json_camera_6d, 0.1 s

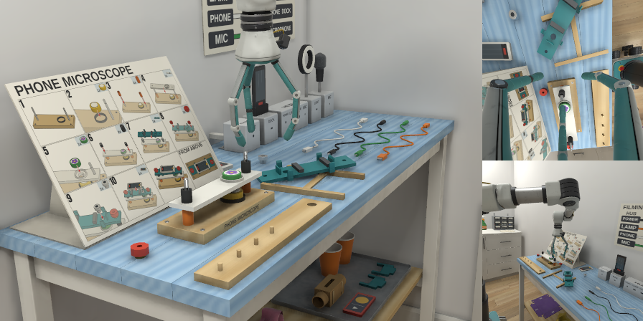R 37 -52 1190, 4 94 33, 32 30 -90, 91, tips 0 -52 200, 45 26 200, -45 26 199. Base. Camera 412, -3 -96 -28
{"arm": {"position": [0.037, -0.052, 1.190], "rotation": [0.948, -0.139, 0.286, 0.315, 0.297, -0.901], "gripper": 0.091, "thumb": [0.000, -0.052, 0.200], "index": [0.045, 0.026, 0.200], "middle": [-0.045, 0.026, 0.199]}, "base": [0.000, 0.000, 0.000]}

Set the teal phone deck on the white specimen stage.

{"arm": {"position": [0.080, -0.066, 1.250], "rotation": [0.950, -0.155, 0.270, 0.307, 0.315, -0.898], "gripper": 0.092, "thumb": [0.000, -0.052, 0.200], "index": [0.044, 0.026, 0.200], "middle": [-0.045, 0.026, 0.199]}, "base": [0.000, 0.000, 0.000]}
